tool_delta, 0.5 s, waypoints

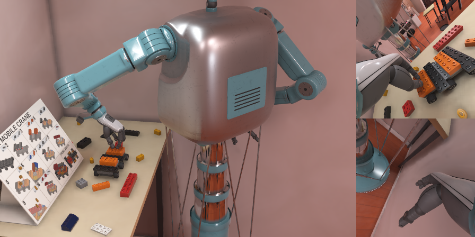R 294 994 1750, 41 91 -4, -78 37 50, 96, tips 15 -12 123, 21 106 124, 4 106 125. L -260 913 1572, 2 100 0, -98 2 19, 0, tips 15 -36 125, 16 -56 125, 6 -44 74. Base. Camera 982, 0 45 89, 100 1 0

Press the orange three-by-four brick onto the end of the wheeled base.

R500501499500500500500t500500500i500500500 L504501499498500500500t500499500i499497502m500500500 B500500500
